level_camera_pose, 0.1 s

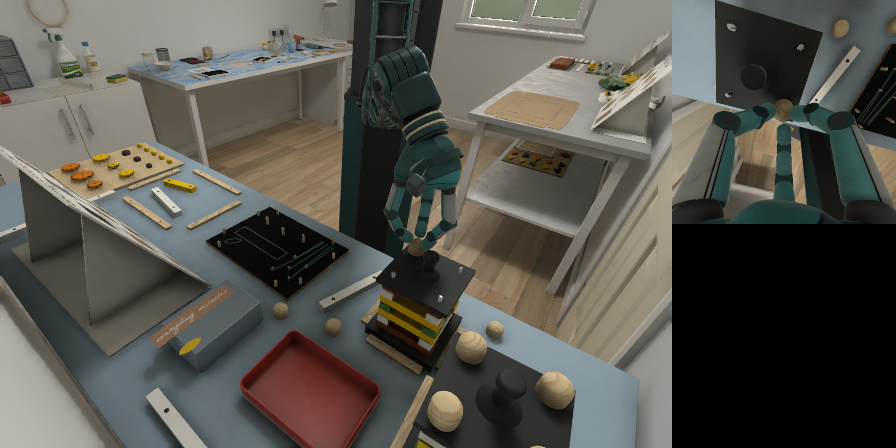R 144 337 447, 2 99 -11, -60 10 80, 19, tips 0 -19 154, 14 8 151, -15 9 153. Base. Camera 501, 2 58 81, 100 -3 0
R536584362502599489440510580019t500500500i500500500m500500500 B500500500

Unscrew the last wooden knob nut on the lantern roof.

R536585361501599488473512596017t500503498i501500501m501499499
